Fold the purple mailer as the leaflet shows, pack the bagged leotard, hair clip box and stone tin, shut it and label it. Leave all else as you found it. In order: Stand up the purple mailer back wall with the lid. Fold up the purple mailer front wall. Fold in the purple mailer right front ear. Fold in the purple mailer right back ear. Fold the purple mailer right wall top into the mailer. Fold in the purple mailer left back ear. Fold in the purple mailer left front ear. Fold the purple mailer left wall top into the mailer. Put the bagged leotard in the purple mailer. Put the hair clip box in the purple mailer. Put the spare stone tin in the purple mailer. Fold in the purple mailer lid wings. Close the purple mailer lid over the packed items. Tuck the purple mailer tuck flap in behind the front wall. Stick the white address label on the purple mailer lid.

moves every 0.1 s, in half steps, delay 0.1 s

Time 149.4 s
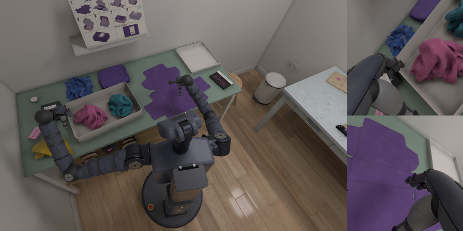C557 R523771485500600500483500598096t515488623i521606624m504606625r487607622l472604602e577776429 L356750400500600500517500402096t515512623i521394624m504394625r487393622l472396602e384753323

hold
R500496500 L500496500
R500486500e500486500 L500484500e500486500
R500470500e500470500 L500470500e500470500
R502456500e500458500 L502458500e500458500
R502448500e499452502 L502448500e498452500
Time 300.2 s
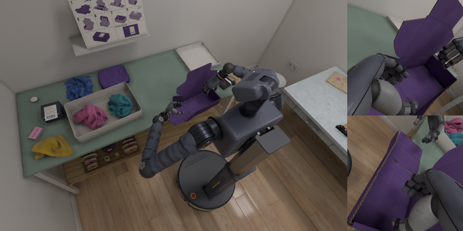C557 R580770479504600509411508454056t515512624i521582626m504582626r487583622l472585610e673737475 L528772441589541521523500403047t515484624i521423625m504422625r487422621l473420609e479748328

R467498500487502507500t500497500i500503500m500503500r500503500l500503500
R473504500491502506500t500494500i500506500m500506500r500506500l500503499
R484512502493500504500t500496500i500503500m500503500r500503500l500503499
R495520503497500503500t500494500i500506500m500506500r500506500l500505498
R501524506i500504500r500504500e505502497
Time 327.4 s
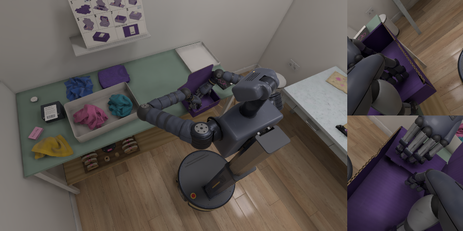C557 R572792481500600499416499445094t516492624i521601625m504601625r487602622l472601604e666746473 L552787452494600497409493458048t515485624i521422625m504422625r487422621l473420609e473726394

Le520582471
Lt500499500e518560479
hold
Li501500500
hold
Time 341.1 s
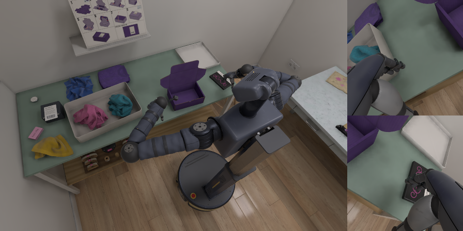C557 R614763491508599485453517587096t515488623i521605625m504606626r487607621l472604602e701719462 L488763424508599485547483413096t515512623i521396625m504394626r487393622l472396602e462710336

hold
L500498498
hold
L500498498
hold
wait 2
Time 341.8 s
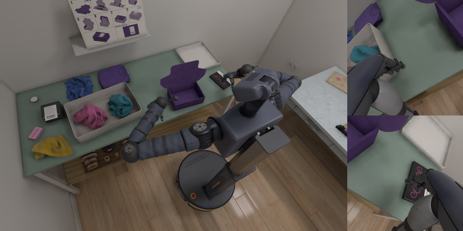C557 R614763491508599485453517587096t515488623i521605625m504606626r487607621l472604602e701719462 L488763424508599485547483413096t515512623i521396625m504394626r487393622l472396602e462709335

hold
Le502516500
Le504528499
R500500500 Le506534499
Le506534501
Le506534501
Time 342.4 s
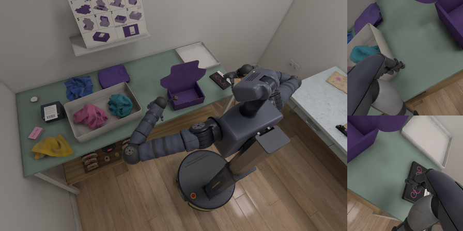C557 R613763491508599485453517587096t515488623i521605625m504606626r487607621l472604602e701719462 L488763424508599485547483413096t515512623i521396625m504394626r487393622l472396602e463716335

Le509540502
Le511544504
L502500500e515554505
Le518560508
Le523566511
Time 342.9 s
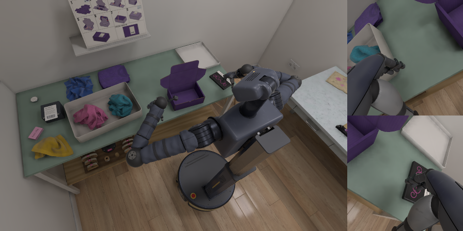C557 R614763491508599485453517587096t515488623i521605625m504606626r487607621l472604602e701719462 L488763424508599485547483413096t515512623i521396625m504394626r487393622l472396602e466729336

Le528572516
Le534576521
Le539578526
Le546578530
Le549574536
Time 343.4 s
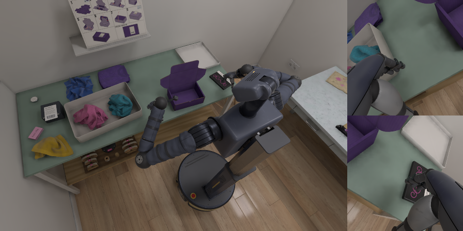C557 R614763491508599485453517587096t515488623i521605625m504606626r487607621l472604602e701719462 L488763424509599485547483413096t515512623i521396625m504394626r487393622l472396602e476750341

Le552570539
L500500500e558566544
Le546548537
hold
hold
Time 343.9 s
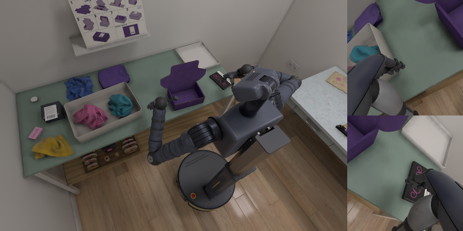C557 R614763491508599485453517587096t515488623i521605625m504606626r487607621l472604602e701719462 L488763424508599485547483413096t515512623i521396625m504394626r487393622l472396602e488764350

hold
L500500500
Re495520497
Re490540494
Re488552491
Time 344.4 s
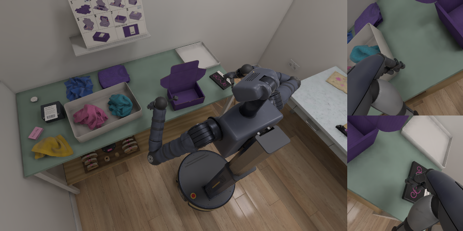C557 R614763491508599485453517587096t515488623i521605625m504606626r487607621l472604602e700723461 L488763424508599485547483413096t515512623i521396625m504394626r487393622l472396602e488763350

Re483560488
Re476564487
Re470572485
R500500500e463576482
Re457576481
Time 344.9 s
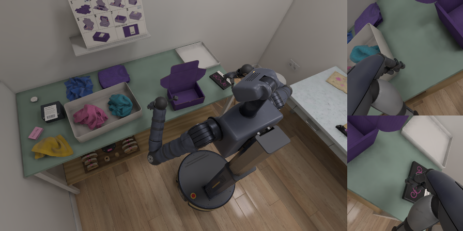C557 R614763491507599485453517587096t515488623i521605625m504606626r487607621l472604602e694742457 L488763424508599485547483413096t515512623i521396625m504394626r487393622l472396602e488763350

Re448576481
Re442574479
Re437570478
Re431564477
Re440550481
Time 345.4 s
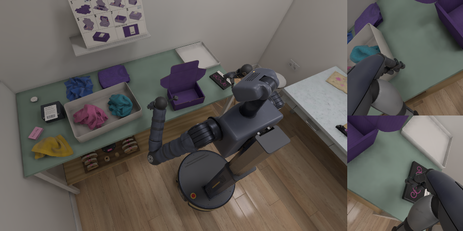C557 R614763491507599484453517587096t515488623i521605625m504606626r487607621l472604602e678761451 L488763424508599485547483413096t515512623i521396625m504394626r487393622l472396602e488763350

hold
hold
hold
Rt500499500i500503499
Rt500494498i500509496m500505498r500502499l500501499
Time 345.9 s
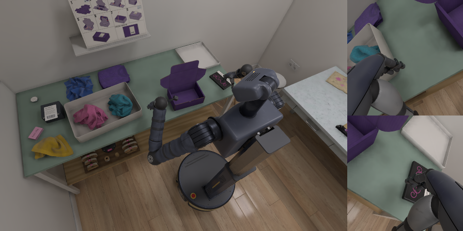C557 R614763491508599485453517587096t515487623i521605624m504606626r487607621l472604602e675764450 L488763424508599485547483413096t515512623i521396625m504394626r487393622l472396602e488763350

Rt500486493i499515492m500511494r500508495l500505497
Rt502480487i499519487m500519487r501512492l499511492
Rt501484487i500518486m500518486r500520486l497518484
Rt503490490r500515489l498514487
Rt500496495i500506494m500506495r500510492
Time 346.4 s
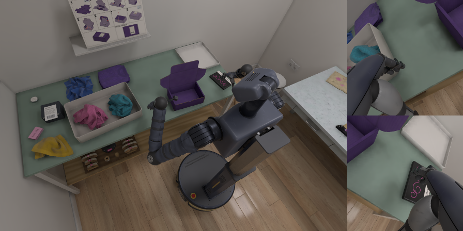C557 R614763491508599485453517587096t518465607i521628609m504629610r487628607l470620589e675764450 L488763424508599485547483413096t515512623i521396625m504394626r487393622l472396602e488763350

Rt498498498
Ri500501499l499504495
R502502510502508500500t499500500i500499500
R504508526504524499500r500499500e517482512
R502512536504534499500t500501501i500499501m500499501r500499501l500501499e530466522
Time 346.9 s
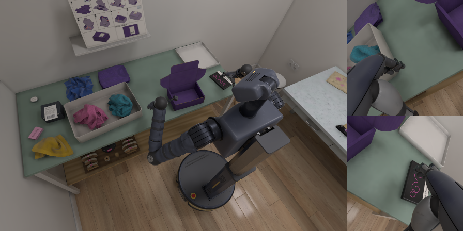C557 R614764493507599485460516590096t515464607i521629607m504630609r488631605l470624585e676763451 L488763424508599485547483413096t515512623i521396625m504394626r487393622l472396602e488763350

R505512540504536499500e529462526
R506512542504536499500t500502501r500499501e521464526
R506512542506538499500t500501501i500499501m500499501e512470524
R503512540506538499500t500501501i500498501r500499501l500499501e494486520
R503512538506536499500t500504503i500497502m500498501r500499501
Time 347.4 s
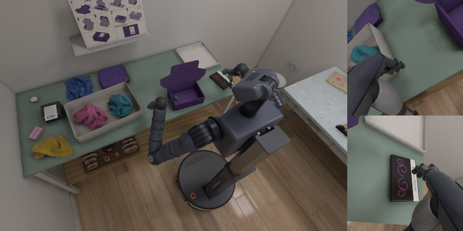C557 R615767505504599488494512599096t515466608i521628609m504629610r488629606l470624585e680755457 L488763424508599485547483413096t515512623i521396625m504394626r487393622l472396602e488763350

R503512538506536499500t499500500i500499501r500499501
R505512540506536499500t500503502i500498502m500498501
R505514540506536499500t500499500i501500500m500499500r500499501l500500501
R503512540506536499500t500503502i500498501m500498501
R503512540506536499500t500499500i500499501m501500500r500499501l501499501
